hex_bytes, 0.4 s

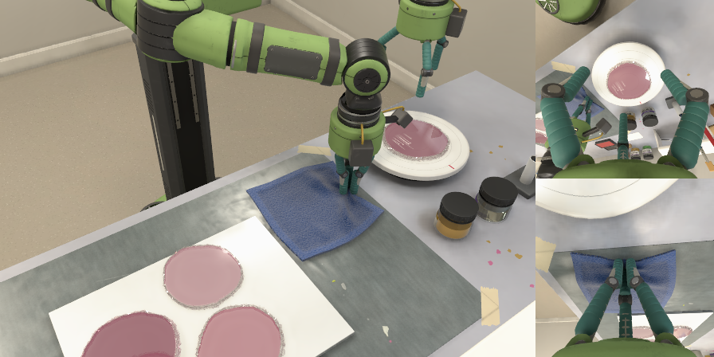R 136 585 616, 1 100 0, 87 0 -49, 7. L 253 469 772, 0 100 0, 84 0 54, 102. Camera 1451, 0 68 74, 100 0 0

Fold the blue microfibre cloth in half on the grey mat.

7B27D06B1800800800F42800800800800800800000
